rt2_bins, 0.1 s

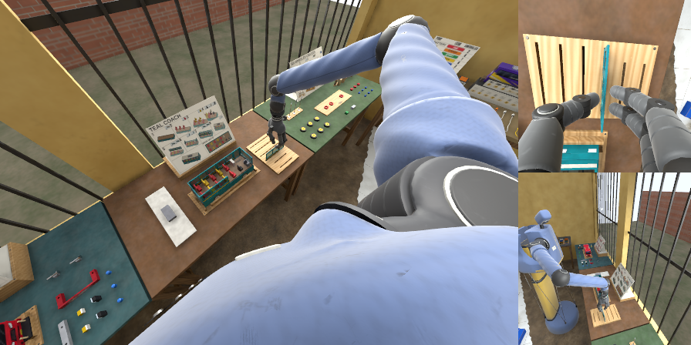R 726 -470 120, -6 -2 -100, -96 -29 6, 15, tips 0 -19 176, 15 18 178, -15 18 178. Base. Head -27 57. Camera 121 -41 914, 49 -25 -84, -46 -89 0

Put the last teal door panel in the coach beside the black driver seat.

0 128 128 128 128 128 128 230 128 128 128 128 128 128 128 128 128 128 128 128 128 128
